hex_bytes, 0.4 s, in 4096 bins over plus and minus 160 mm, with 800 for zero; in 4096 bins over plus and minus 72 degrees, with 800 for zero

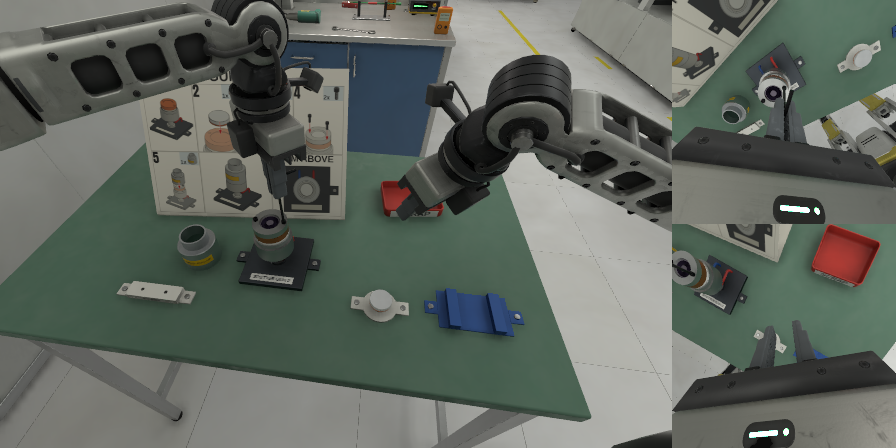R 113 312 325, -23 91 36, 83 -1 55, 24. L -88 301 356, -1 100 0, 59 0 -81, 3. Base. Head -12 47. Camera 494, 0 73 68, 100 0 0

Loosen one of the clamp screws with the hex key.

800800800800800800C788048017FF7F17F623BFFF800800800800800
